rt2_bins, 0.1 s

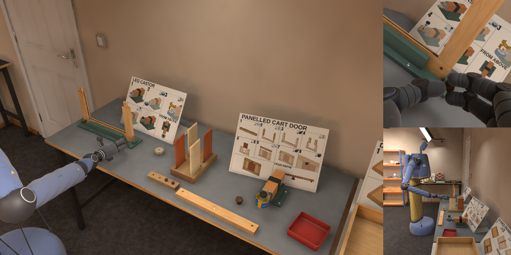R 718 -136 65, 79 57 -23, 60 -64 48, 0, tips 0 -13 158, 15 10 160, -15 8 159. Base. Camera 320 -1587 1101, 42 73 -54, 86 -51 -2

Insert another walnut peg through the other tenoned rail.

0 130 137 122 135 126 122 255 128 128 128 128 128 128 128 128 128 128 128 128
